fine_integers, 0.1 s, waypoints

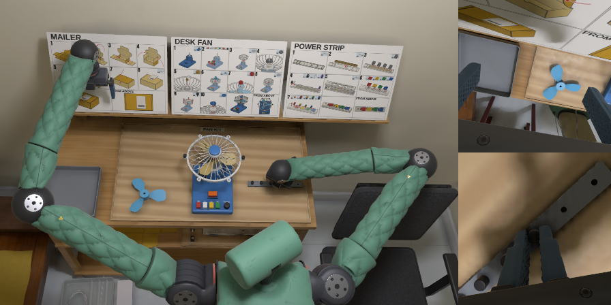R 572 -137 36, 27 -16 -95, -50 -86 0, 12. L 706 585 429, 0 0 -100, 0 -100 0, 110. Camera -361 220 1762, 53 -7 -85, -2 -100 7
57207,-13747,3556,29178,-7888,4655,1218,70630,58505,42937,31397,4,-27,11000

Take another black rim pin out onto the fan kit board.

57210,-13758,3543,29164,-7879,4677,2118,70631,58502,42949,31406,5,-13,11000
